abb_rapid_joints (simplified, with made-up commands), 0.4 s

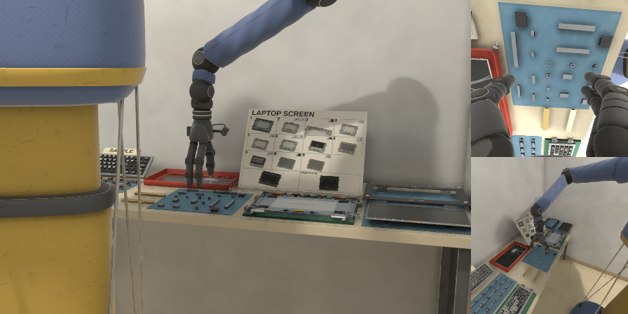R joints 81 56 -114 110 -61 -16 -17, 614 -375 72, 1 0 -100, -92 39 -1, 130, tips 0 -77 176, 15 75 178, -15 76 179. Torso joints 916. Base. Camera -1107 -268 442, 98 -12 -18, -12 -99 0
MoveAbsJ [80.6,56.5,-114.1,109.5,-60.8,-15.9,-16.9], v10, fine, tool0;
g_MoveTo 130.2;
Set_thumb [0.0,-77.1,176.4];
Set_index [15.2,75.4,178.4];
Set_middle [-15.2,75.8,178.6];
Set_torso [915.6];
Set_base [0.0,0.0,0.0];

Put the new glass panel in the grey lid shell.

MoveAbsJ [80.0,67.0,-114.8,111.2,-58.9,-15.8,-26.2], v300, fine, tool0;
g_MoveTo 130.6;
Set_thumb [0.0,-77.6,176.8];
Set_index [15.2,75.7,178.4];
Set_middle [-15.2,76.2,178.5];
Set_torso [916.5];
